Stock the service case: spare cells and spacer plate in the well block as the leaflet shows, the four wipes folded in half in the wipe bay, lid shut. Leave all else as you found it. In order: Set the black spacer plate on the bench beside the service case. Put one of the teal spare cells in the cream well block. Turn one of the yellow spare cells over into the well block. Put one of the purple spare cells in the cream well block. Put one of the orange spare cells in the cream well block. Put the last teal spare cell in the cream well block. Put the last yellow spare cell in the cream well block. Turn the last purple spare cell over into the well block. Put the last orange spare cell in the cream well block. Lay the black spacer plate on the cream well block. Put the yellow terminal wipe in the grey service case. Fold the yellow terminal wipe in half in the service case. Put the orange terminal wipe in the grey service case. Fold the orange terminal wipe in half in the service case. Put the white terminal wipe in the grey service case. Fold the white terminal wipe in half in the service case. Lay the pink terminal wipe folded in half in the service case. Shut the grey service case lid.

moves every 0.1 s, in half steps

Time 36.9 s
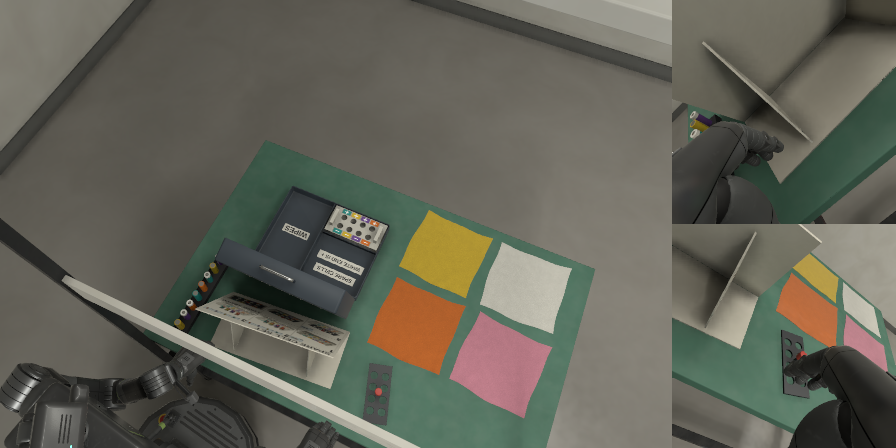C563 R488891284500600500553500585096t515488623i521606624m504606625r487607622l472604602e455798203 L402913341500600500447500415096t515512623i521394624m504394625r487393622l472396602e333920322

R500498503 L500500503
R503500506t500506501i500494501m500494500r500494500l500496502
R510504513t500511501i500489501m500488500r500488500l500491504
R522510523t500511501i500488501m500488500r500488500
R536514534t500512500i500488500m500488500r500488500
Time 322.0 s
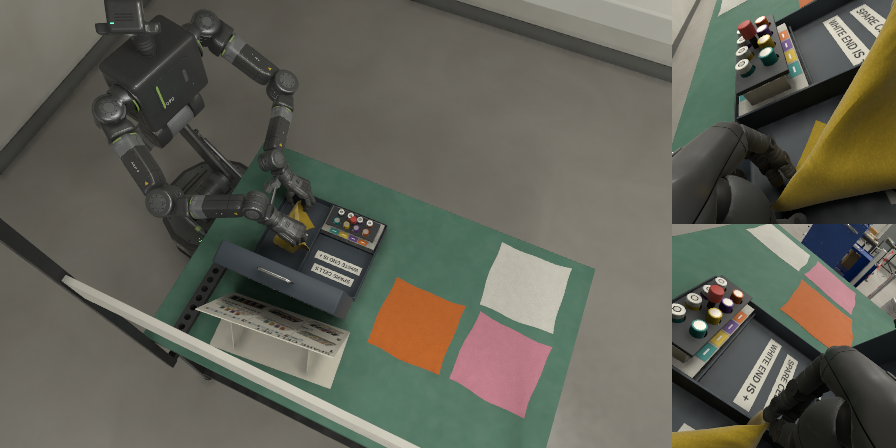C563 R472905446508600504593494463000t513541624i525548625m506548624r490543556l478542551e368872462 L469932490493598484403497524030t515476624i524431625m506430625r490460566l478461560e454879583

Lt500496500i500505500m500504500
Lt500497500i500505500m500504500
Lt500497500i500505500m500504500
Lt500496500i500505500m500504500
Li500505500m500504500
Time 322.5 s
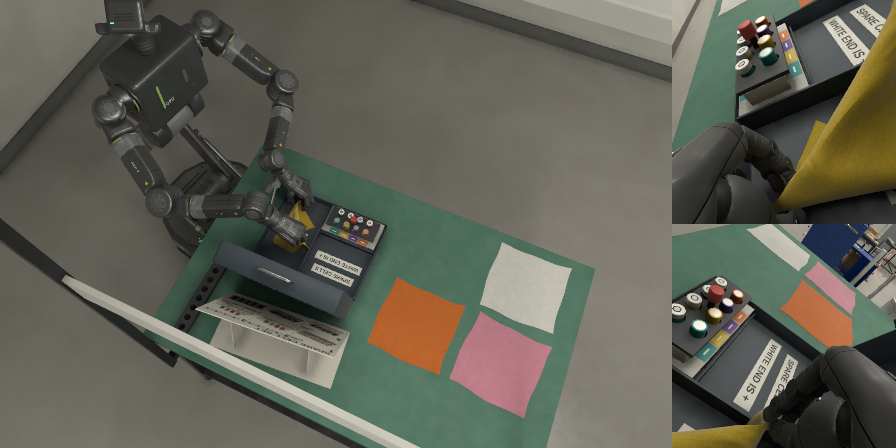C563 R472905446508600504593494463000t513541624i525548625m506548624r490543556l478542551e368872462 L469932490493598484403497524019t516471624i524438625m506436625r490460566l478461560e454879583

Lt499496500i500505500m500504500
Lt499496500i500505500m500504500
Lt500496500i500505500m500504500
Lt500496500i500506500m500504500
Lt500496500i500506500m500504500
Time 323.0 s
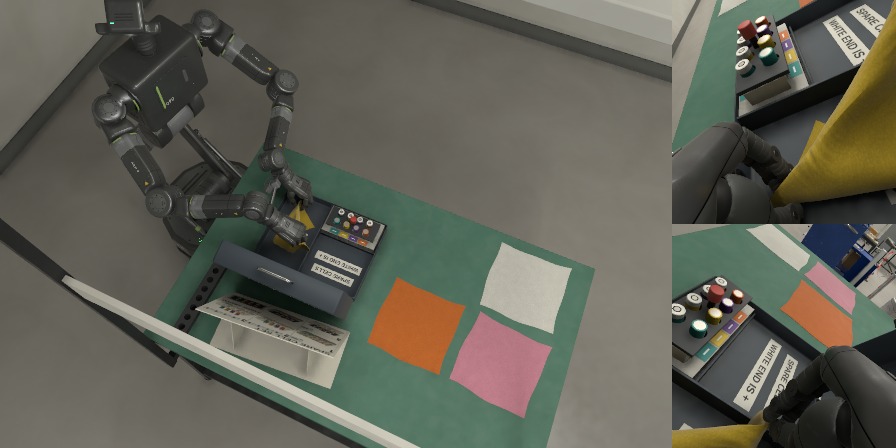C563 R472905446508600504593494463000t513541624i525548625m506548624r490543556l478542551e368872462 L469932490493598484403497524007t515466624i524446626m506442625r490460566l478461560e454879583

Lt500496500i500506499m500504500
Lt500496500i500506499m500504500
Lt500495500i500505499m500505500
Lt500494500m500505500
Lt500493500m500506500
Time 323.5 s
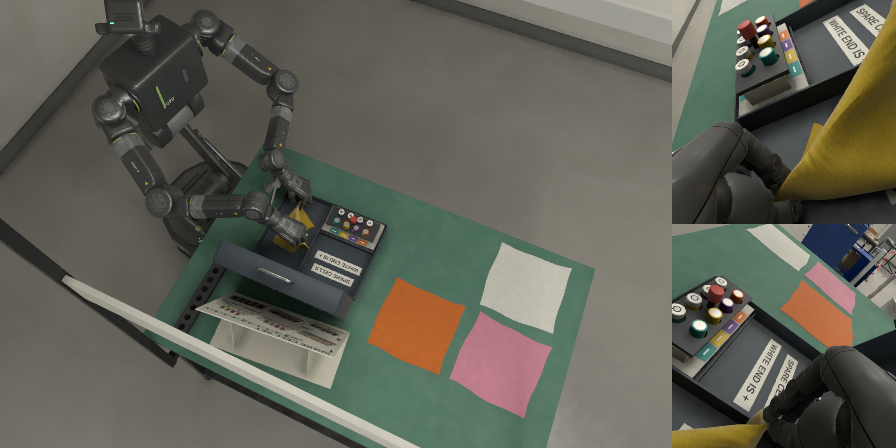C563 R472905446508600504593494463000t513541624i525548625m506548624r490543556l478542551e368872462 L469932490493598484403497524001t515464626i525450626m506446626r490460566l478461560e454879583

Lt500497499m500507499
Lt500493498m500503498
Lt501487496i498506498m499505497r500500499l501500499
Lt501482495i497507497m499506496r500500497l501500497
Lt501481494i496508497m499507496
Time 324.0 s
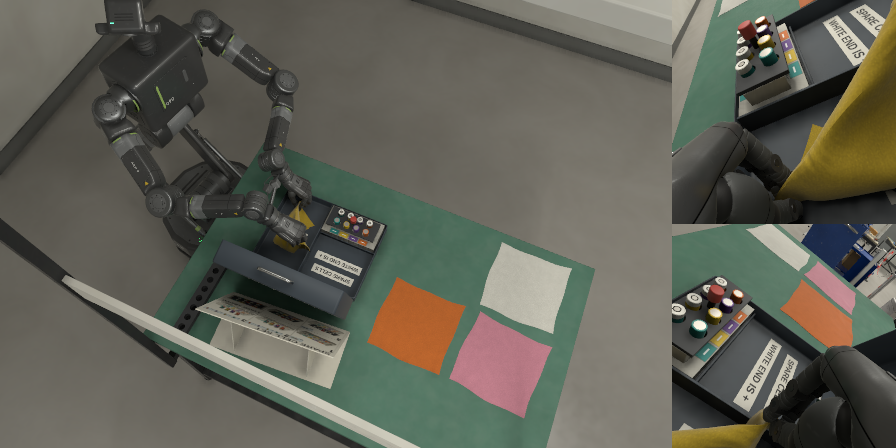C563 R472905446508600504593494463000t513541624i525548625m506548624r490543556l478542551e368872462 L469932490493598484403497524000t515464626i525450626m506448626r490460564l479461558e454879583

Lr500500497l501500497
Lr500500497l501500497
hold
Lr500500497l500500498
Lr500500497l500500498
Ll500500498
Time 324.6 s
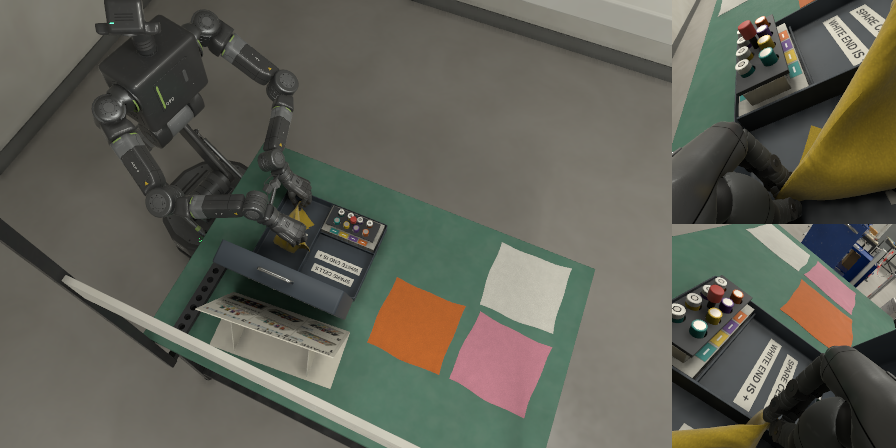C563 R472905446508600504593494463000t513541624i525548625m506548624r490543556l478542551e368872462 L469932490493598484403497524000t514463626i524450626m506448626r490460560l479461554e454879583

R499496501 L499496501r500499498l500499498
L500494503r500499498
R497494500 L501492501l500499499
R494494500 L504490501499502499500r500499499l500499499
R496492499 L506484503
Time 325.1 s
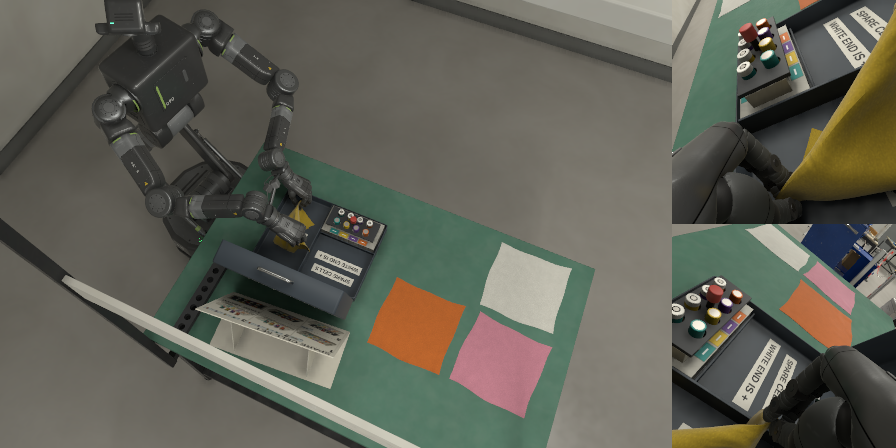C563 R471905446508600504593494463000t513541624i525548625m506548624r490543556l478542551e368872462 L469931490493598484403497524000t514463626i524450626m506448626r490459557l479460552e454879583

R496492499 L507480504499502499500r499499499l500499499
R494490497497500500500 L508476503499504499500r499499499l500499499
R494488494 L511474500499504496500
R494486494497502500500 L514470500499504496500r500498499
R496486493 L516468499499504499500e513478502
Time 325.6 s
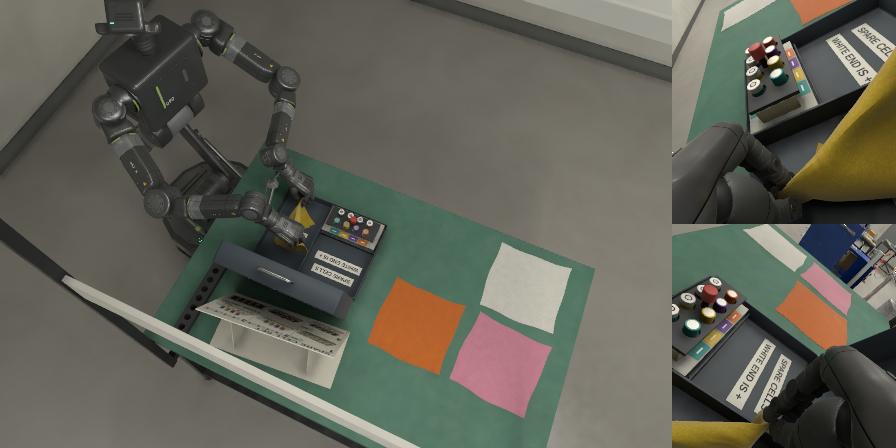C563 R470902444508600503592494462000t513541624i525548625m506548624r490543556l478542551e367871461 L473925490495598483404500528000t514463626i524450626m506448625r490458556l478458551e456876585

R496484493499502499500 L517462497499504499500
R496482493499502499500 L517460497499504496500
R497484491497502500500 L518460496499506496500
R497484491e500486494 L520460495497506497500
R497486491497500500500 L523460495497504497500
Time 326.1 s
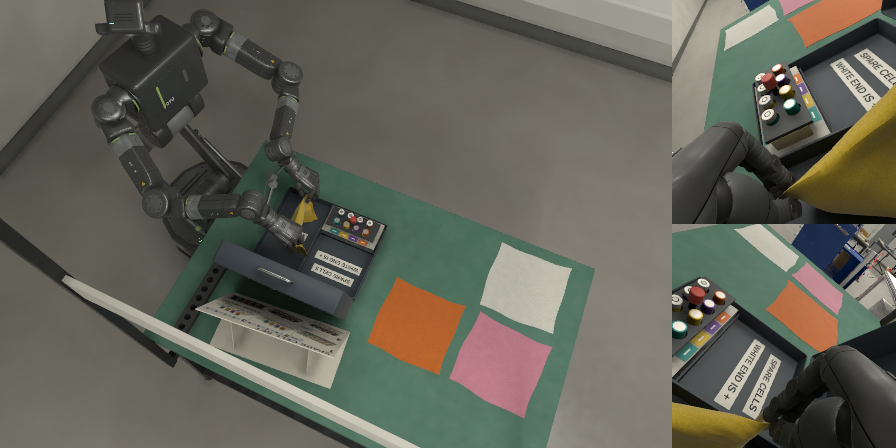C563 R470899441508600501592493461000t513541624i525548625m506548624r490543556l478542551e367869460 L478915488497598482405503532000t514463626i524450626m506449625r490457556l478458551e459870585

R499486490496502499500 L523462492499504496500
R502488490 L521464490499506496500
R500490492 L521466490497506497500
R500494492499500499500 L521470490497504497500
R501498493496502499500 L520474489499504496500
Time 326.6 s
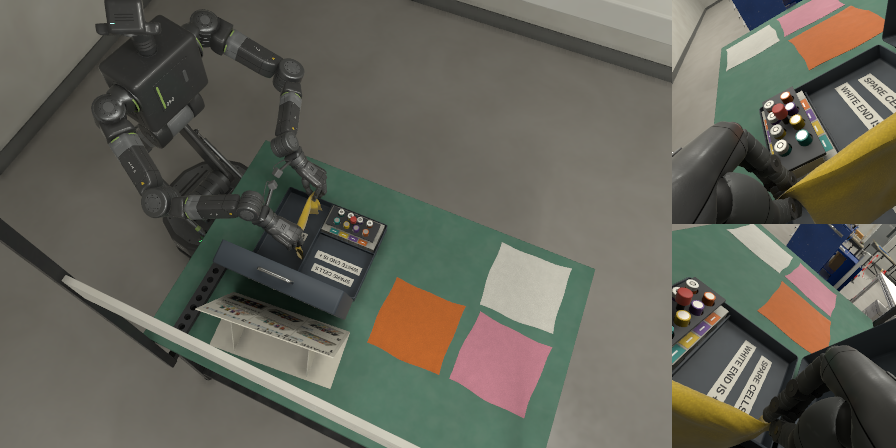C563 R470897438509600499591491460000t513541624i525548625m506548624r490543556l478542551e367867459 L485906485499598480407506536000t514463626i524450626m506449625r490457556l478458551e461866584

R501500493 L519476487499504496500
R503500494 L518482490497504497500
R503502494 L516484490497504497500
R504504496497502500500 L516486490497504497500
R503504497 L514490492
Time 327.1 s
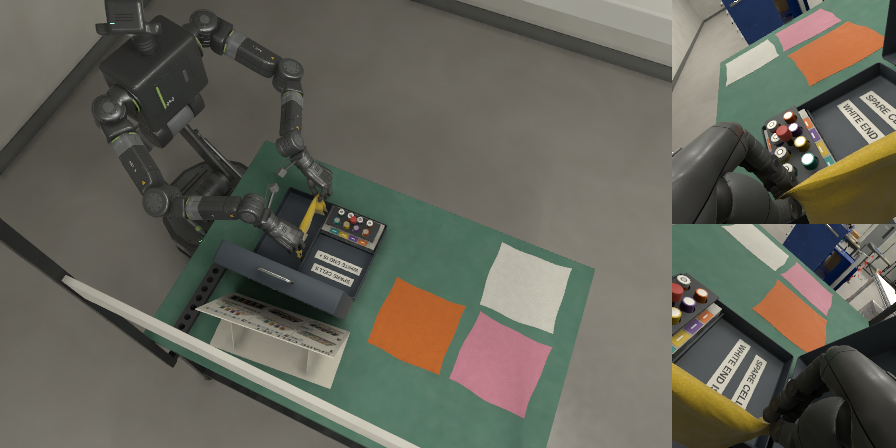C563 R471898435509600497591490459000t513541624i525548625m506548624r490543556l478542551e368867460 L490902481501598479409509540000t514463626i524450626m506449625r490457556l478458551e460863581

R501502499 L511492494499502499500
R501500499499500499500 L506494497
R500500500 L503496497
R499500501 Le500492497
L499496501
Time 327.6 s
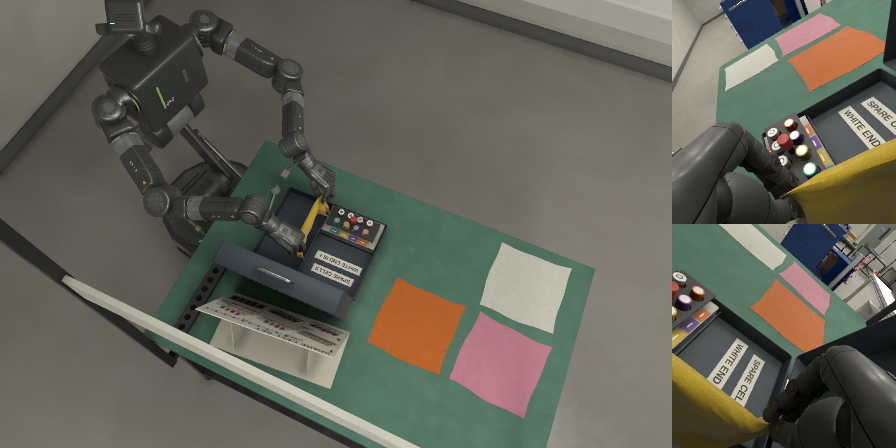C563 R472899434510599496591489459000t513541624i525548625m506548624r490543556l478542551e368867460 L492901480501598478409510541000t514463626i524450626m506449625r490457556l478458551e460862580

hold
hold
L500498503
hold
hold
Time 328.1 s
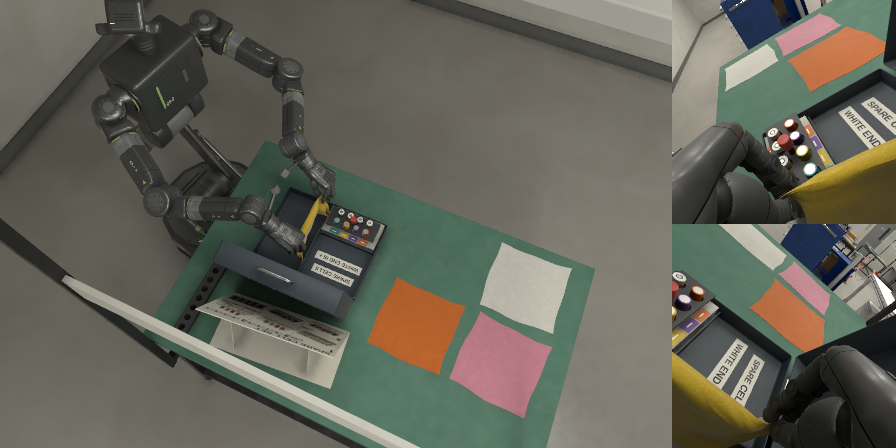C563 R472899434510599496591489459000t513541624i525548625m506548624r490543556l478542551e368867460 L492901480501598478409510541000t514463626i524450626m506449625r490457556l478458551e460861580

hold
hold
hold
hold
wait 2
Le489526494
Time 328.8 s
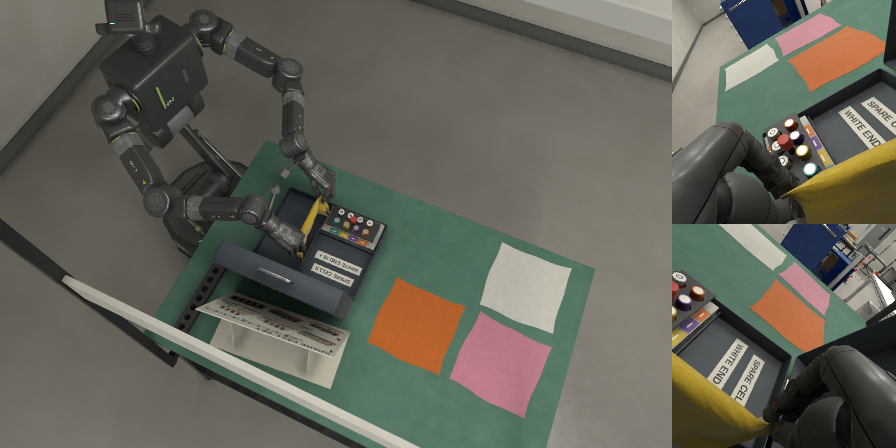C563 R472899434510599496591489459000t513541624i525548625m506548624r490543556l478542551e368867460 L492901480501598478409510541000t514463626i524450626m506449625r490457556l478458551e460861580

Le479548490
Le473552487
Le470546484
Le468544481
Le466542480
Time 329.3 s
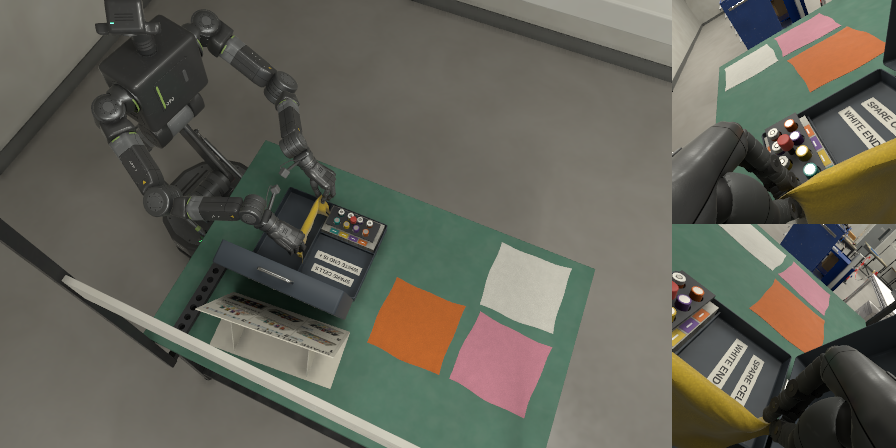C563 R472899434510599496591489459000t513541624i525548625m506548624r490543556l478542551e368867460 L492901480501598478409510541000t514463626i524450626m506449625r490457556l478458551e453874577

Le463540477
Le462536476
Le458532474
Le456526473
Le456522470
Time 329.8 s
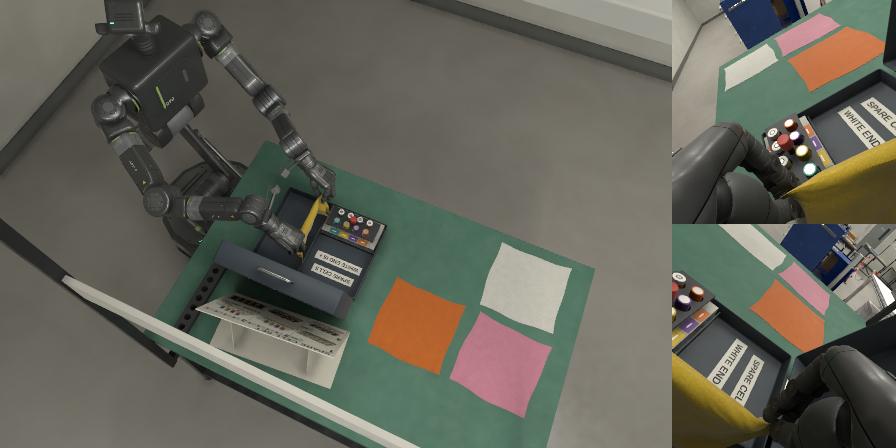C563 R472899434510599496591489459000t513541624i525548625m506548624r490543556l478542551e368867460 L492900480501598478409510541000t514463626i524450626m506449625r490457556l478458551e443884570

L499498501e455520468
L499498501501500499500e458514468
L499498501503500500500
L500496503504500501500
R500496503497500497500 L501494504507500504500e516478496
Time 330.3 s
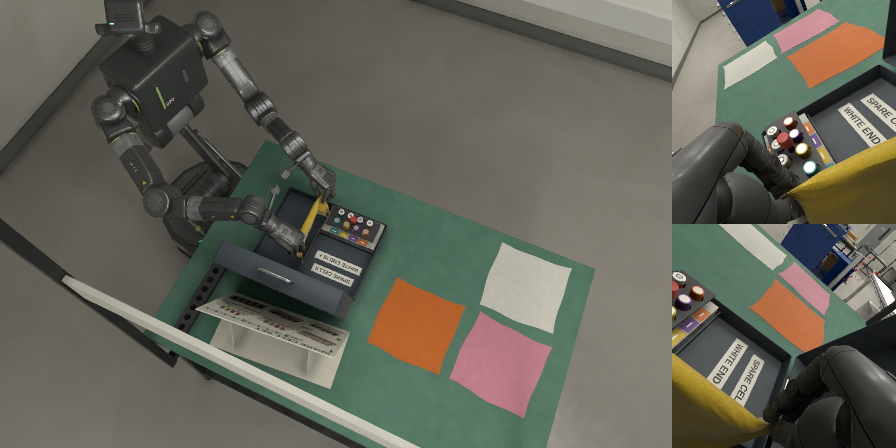C563 R472899434510599496591489459000t513541624i525548625m506548624r490543556l478542551e368867460 L492901480500598481409508541000t514463626i524450626m506449625r490457556l478458551e435886564

R500496503499500496500 L501496501511500509500e521466493
R497496503499500496500 L501496501514500511500e526456489
R496498501496500496500 L501494501515502513500e526450486
R497496503493500496500 L501494501518500513500e524442485
R499496504493502496500 L501496501518500513500
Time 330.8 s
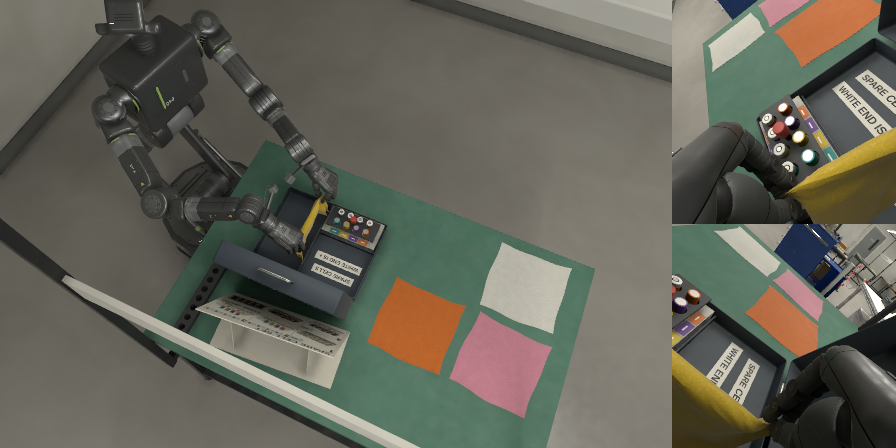C563 R471898434514599492590484459000t513541624i525548625m506548624r490543556l478542551e366869459 L492900480489599496409491541000t514463626i524450626m506449625r490457556l478458551e441874561

R499496504493502499500 L501496501517500509500e514442480
R497496503492500500500 L500496500517502503500
R500496503492502500500 L500496503520502497500e502446479
R501498504493502501500 L497496500520504495500
R500498506491500503500 L500496500518504493500
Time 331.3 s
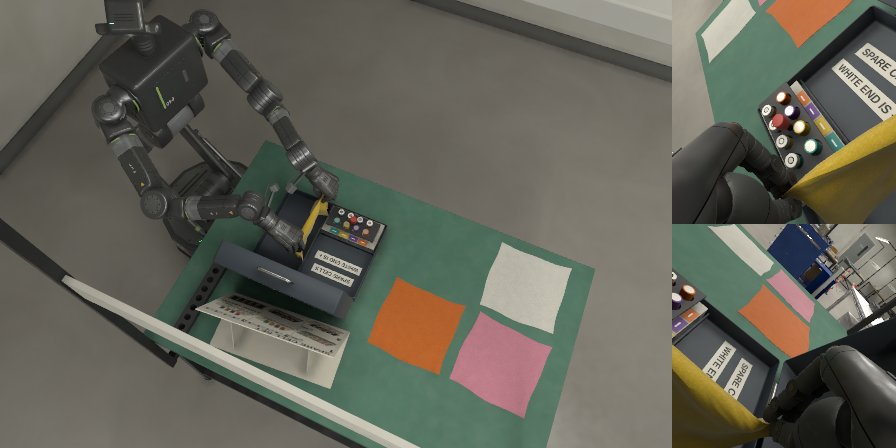C563 R471898434514598485589481459000t513541624i525548625m506548624r490543556l478542551e366870459 L492900480489598514410484541000t514463626i524450626m506449625r490457556l478458551e443860556

R499496504491502503500 L497498500518504493500e476442462
R499496504494502503500 L497498497518502493500
R499498504497500503500 L499496501516502493500
R499498501497500503500 L491496503509504494500e472476477
L493496504504504496500e494512494
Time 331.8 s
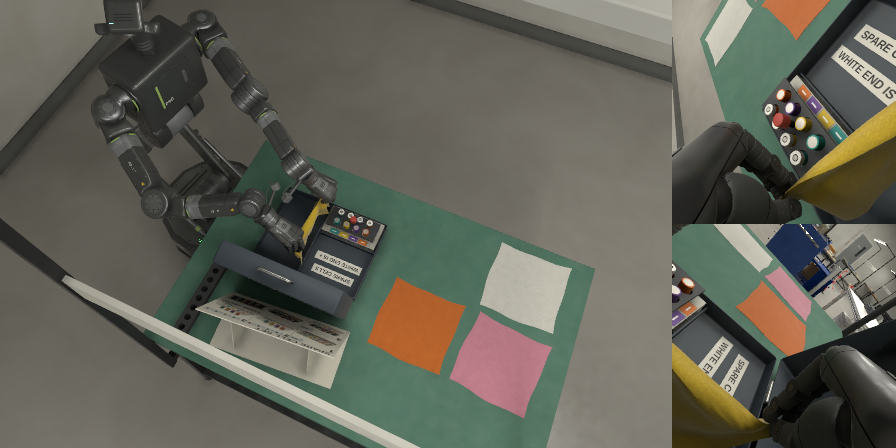C563 R471898434512597480589481459000t513541624i525548625m506548624r490543556l478542551e366869460 L492900479495596527411483541000t514463626i524450626m506449625r490457556l478458551e433845546

L497500511504500499500e496514501
R501496504499500499500 L501498513e494506500
Le497502500
hold
hold
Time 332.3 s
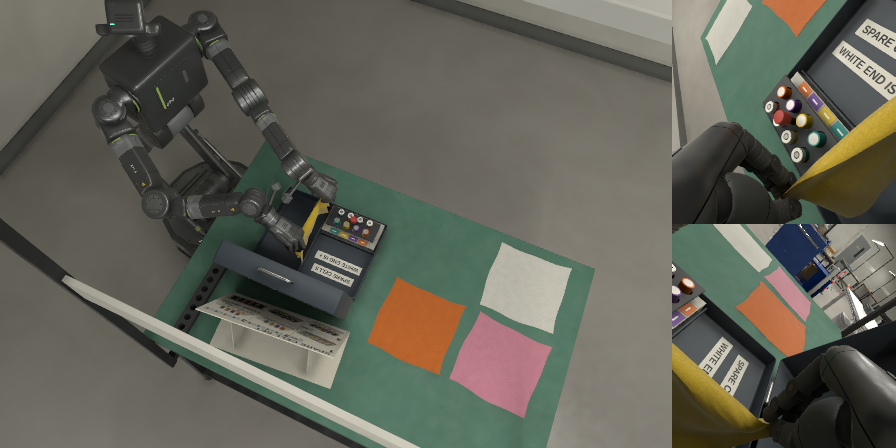C563 R471898434512597480589481460000t513541624i525548625m506548624r490543556l478542551e366870459 L492900480495596529410483541000t514463626i524450626m506449625r490457556l478458551e433847545

hold
hold
L497498506
hold
hold
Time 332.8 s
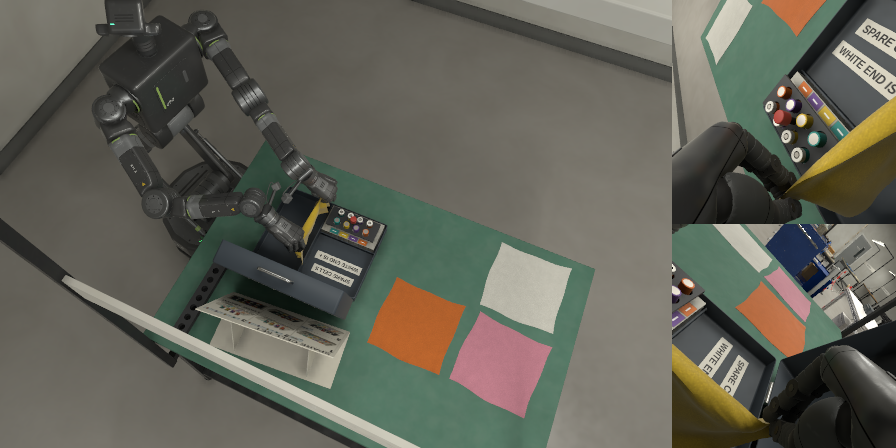C563 R471898434512597480589481460000t513541624i525548625m506548624r490543556l478542551e366870459 L492900480495596529410483541000t514463626i524450626m506449625r490457556l478458551e433847545

hold
hold
hold
hold
hold
R499492501499500499500 L500494506499500499500
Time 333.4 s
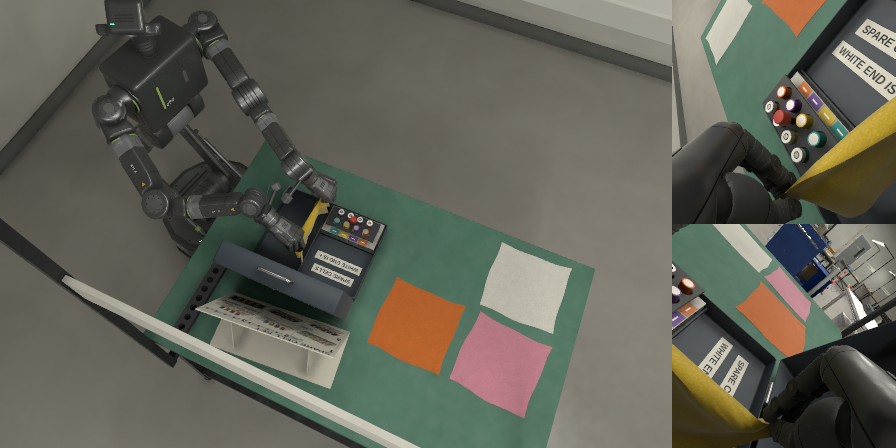C563 R471898434512597480589481460000t513541624i525548625m506548624r490543556l478542551e366870459 L492900480495596529410483541000t514463626i524450626m506449625r490457556l478458551e433847545

R500488500497500497500 L501490504497500497500
R503486500497500494500 L503488506497500494500
R503484500496500493500 L501486507497500491500
R501484499497500494500 L500486508497500494500e507528513
R500486500497500494500 L497488508497500497500e508516511
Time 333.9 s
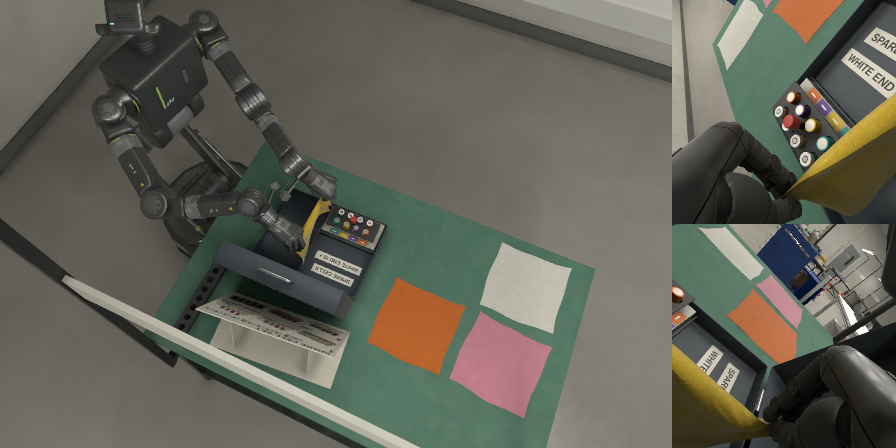C563 R472895433517596477588475460000t513541624i525548625m506548624r490543556l478542551e365870459 L493897480500596527410489541000t514463626i524450626m506449625r490457556l478458551e434856548

R500492503 Le506506506
hold
hold
R500496503
hold
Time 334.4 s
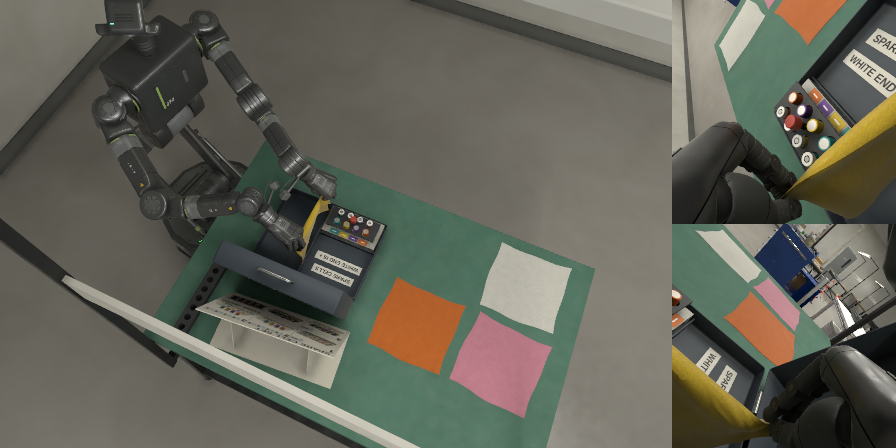C563 R472895433518596477588474460000t513541624i525548625m506548624r490543556l478542551e365870459 L493897480500596526410489541000t514463626i524450626m506449625r490457556l478458551e435857548

hold
hold
hold
hold
hold
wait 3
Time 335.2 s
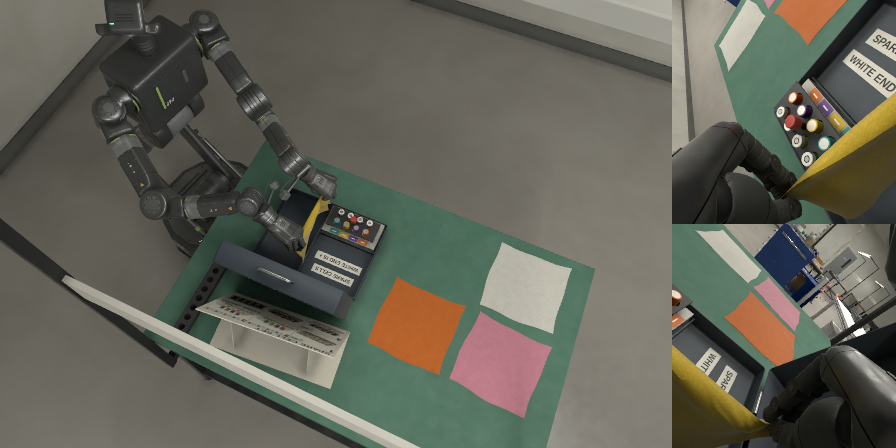C563 R472895433518596477588474460000t513541624i525548625m506548624r490543556l478542551e365870459 L493897480500596526410489541000t514463626i524450626m506449625r490457556l478458551e435857548

R500502503 L497508503
R499508504 L497518503
R497512503 L496522504
R497510503 L494520506499500499500e506514506
R497510503 L494518506e506512509
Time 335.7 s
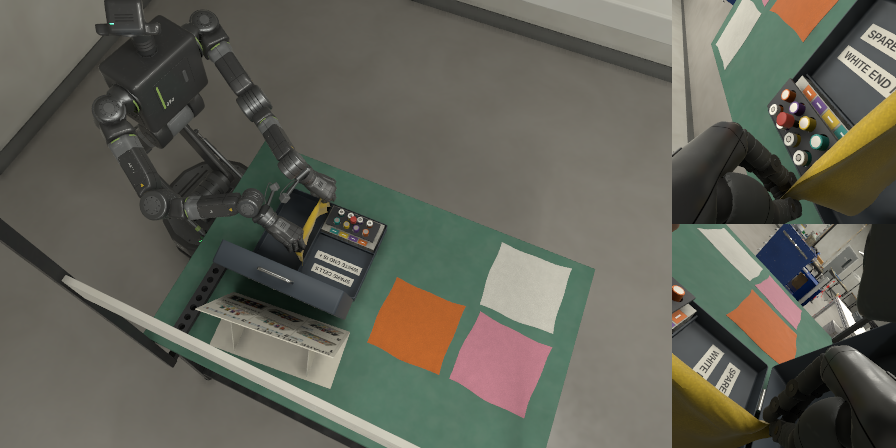C563 R472897433518596477588474460000t513541624i525548625m506548624r490543556l478542551e364871459 L492902480501597526410489541000t514463626i524450626m506449625r490457556l478458551e435860549

R496510504 L496520507e503510506
R490512507 L494518506e503506503
R487512510501500501500 L493518507501500501500e503504503
R484510510 L491516506e501504501
R482512510501500501500 L490516507500500503500e501506501
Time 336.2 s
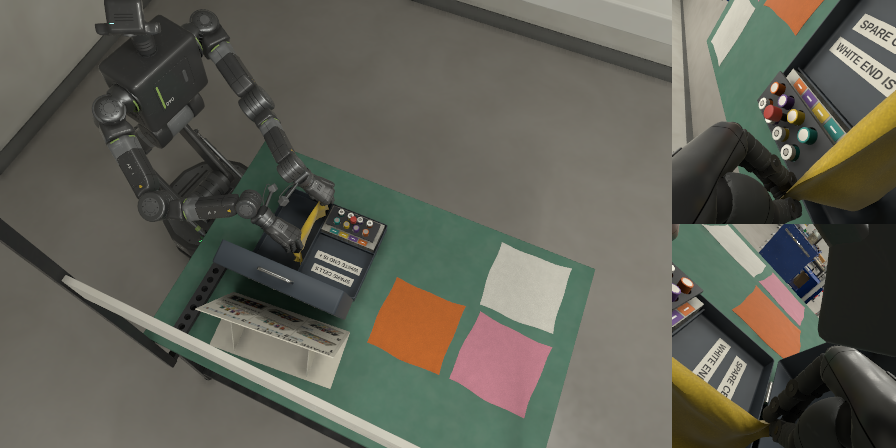C563 R470901435517596477588475460000t513541624i525548625m506548624r490543556l478542551e362873459 L490907481500596527410489541000t514463626i524450626m506449625r490457556l478458551e436863551

R484516510500500503500 L490514507500500503500e500506503
R489522508501500504500 L490516507e501508501
R490526507 L489518508501500501500e501510504
R487528507 L487518510501500504500e503512506
R484528510500500503500 L482518510e504516510
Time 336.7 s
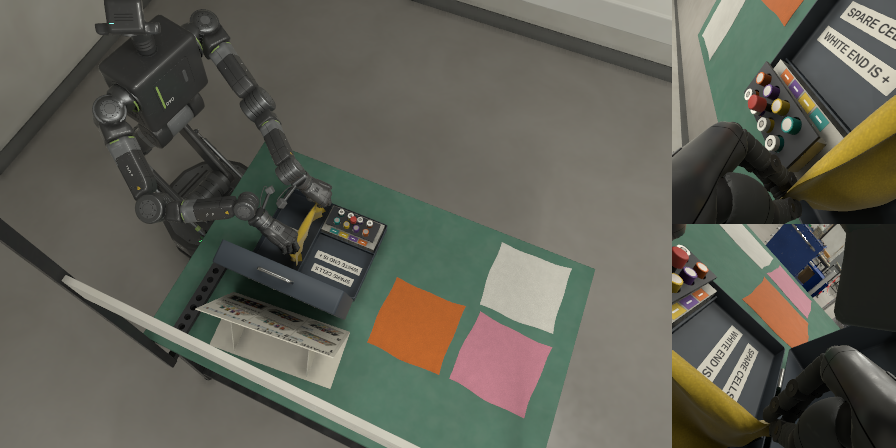C563 R466907436515596478589477460000t513541624i525548625m506548624r490543556l478542551e359877459 L488912482498596528410487541000t514463626i524450626m506449625r490457556l478458551e436866553

R479528513501500504500 L477520511500500503500e506520514
R472530517 L476524515501500504500e508522517
R467534518503500503500 L472526517e510524518
R464532518501500504500 L469526517501500504500e508522520
R464530518501500504500 L469526517e508522520
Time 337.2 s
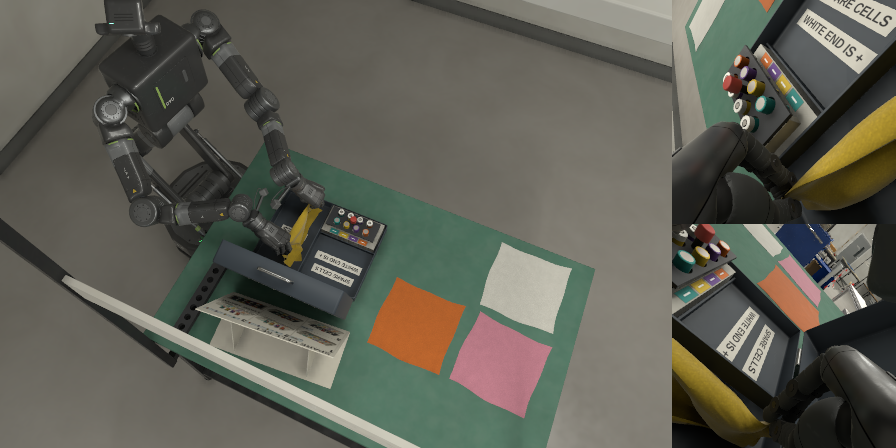C563 R459916439512597480589480460000t513541624i525548625m506548624r490543556l478542551e352881458 L481919485496596529410484541000t514463626i524450626m506449625r490457556l478458551e439873558

R464532518 L472526517503498503500e507516518
R469528517500500503500 L473522515e508510514
R472526514500500503500 L476522515500500503500e510510516
R474522514501500501500 L479520513e510506513
R477522514501500501500 L480518511500500503500e510502510
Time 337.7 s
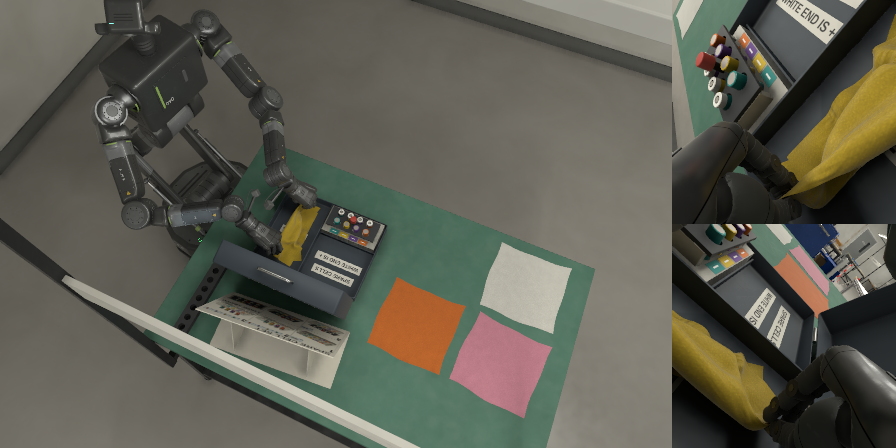C563 R450926444510598481590483459000t513541624i525548625m506548624r490543556l478542551e344885458 L473927489493595530411481541000t514463626i524450626m506449625r490457556l478458551e441877563

R479520513501500501500 L480516511e510500507
R479520513 L483516511501500501500e507502507
R482516510500500503500 L484514510e503502506
R487508507 L490508507500500503500
R497500503500500500500 L497504506
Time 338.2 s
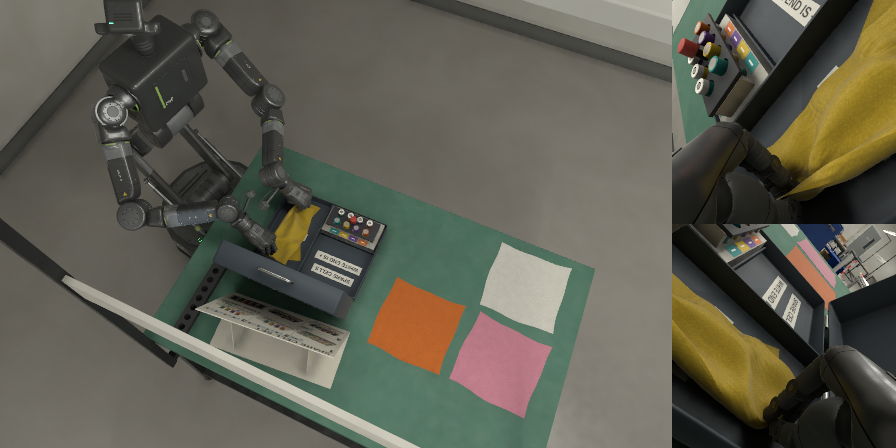C563 R445931446508598481590485459000t513541624i525548625m506548624r490543556l478542551e340887459 L469931490492595530411479541000t514463626i524451625m506449625r490457556l478458551e443877565

hold
hold
hold
hold
L496496504
R501496501500500503500 L491496508499500501500e508498506
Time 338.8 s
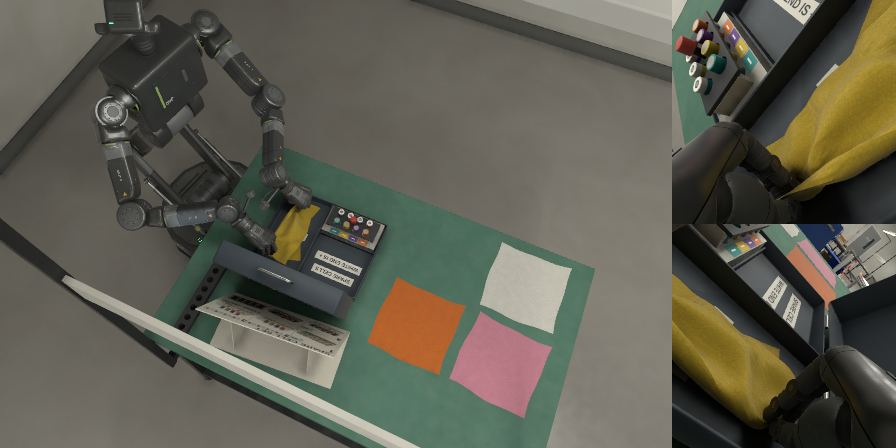C563 R445931446508598481590485459000t513541624i525548625m506548624r490543556l478542551e340887459 L468931491491595530411479540000t514463626i524451625m506449625r490457556l478458551e443878566

R500494500 L489498508499500504500e513496510
R501494501500500503500 L489496508497500506500e511496509
R500496500500500503500 L486496508499498504500e506498506
R501496501501500501500 L487496510499498504500
R500498503501500501500
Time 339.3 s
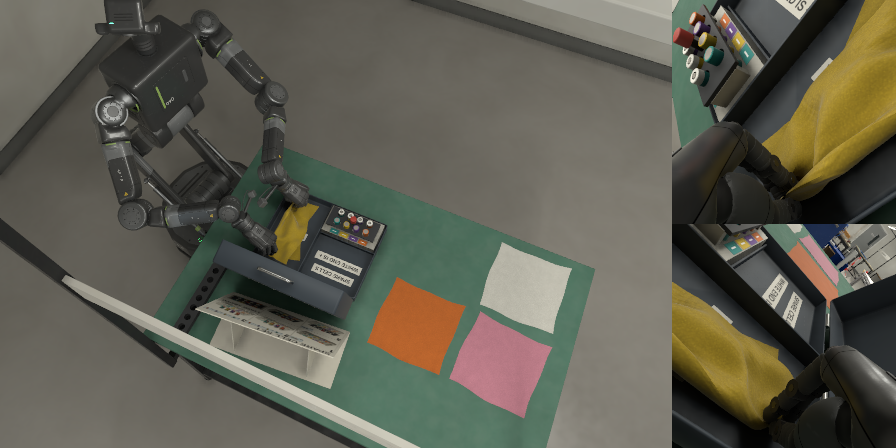C563 R445930445506598482590487459000t513541624i525548625m506548624r490543556l478542551e341887458 L465931492488595529411477540000t514463626i524451625m506449625r490457556l478458551e446877568

hold
hold
Li498508497
R501496501t502504498i498500499m500502499r500499502l500499501 Lt502489496i500502499m500501498r500501502l500501501
Rt502494500i500511502m501512501r500499504l501498505 Lt501501498i501490501m500491499r500502506l501502505
Rt502486501i500517501m501517502r500497507 Lt501509499i500484500m500485500r500501506l500501506
